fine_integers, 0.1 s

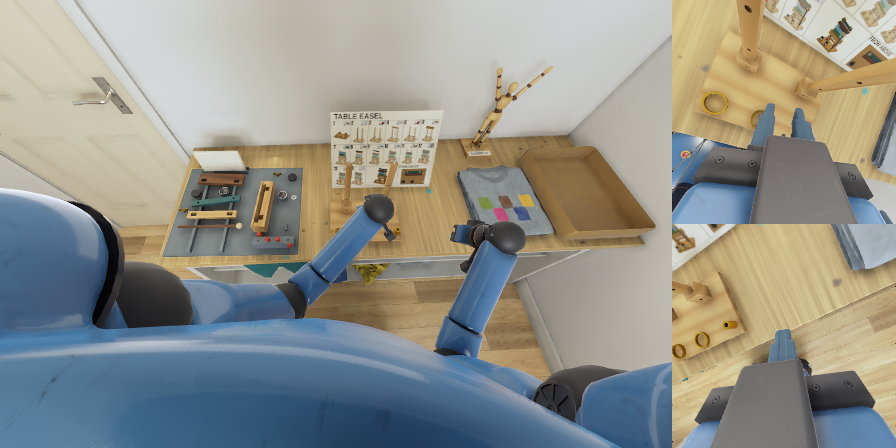R 503 -282 901, 44 10 -89, -1 -99 -12, 0. L 552 -9 889, 52 5 -85, 44 -87 22, 27. Base. Camera 95 14 1593, 47 10 -88, 21 -98 0
50266,-28187,90090,-29525,490,-6766,0,55162,-930,88916,28409,7614,8182,2708,0,0,0

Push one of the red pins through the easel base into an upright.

50825,-25100,89049,-29000,-1774,-6735,26,54269,1272,88427,27637,9153,6734,2708,-12,10,1
